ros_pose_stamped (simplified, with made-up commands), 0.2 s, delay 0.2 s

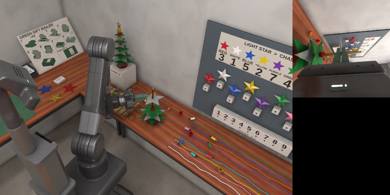R 489 -39 185, 72 -70 0, 0 0 100, 4. Base. Camera -365 -581 1112, 62 39 -68, 53 -85 0
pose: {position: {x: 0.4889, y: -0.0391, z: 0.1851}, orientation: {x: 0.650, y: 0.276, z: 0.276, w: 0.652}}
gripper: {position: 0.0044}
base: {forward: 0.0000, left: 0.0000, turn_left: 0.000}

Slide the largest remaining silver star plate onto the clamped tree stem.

pose: {position: {x: 0.4885, y: -0.0387, z: 0.1226}, orientation: {x: 0.651, y: 0.275, z: 0.275, w: 0.652}}
gripper: {position: 0.0000}
base: {forward: 0.0001, left: 0.0001, turn_left: 0.000}
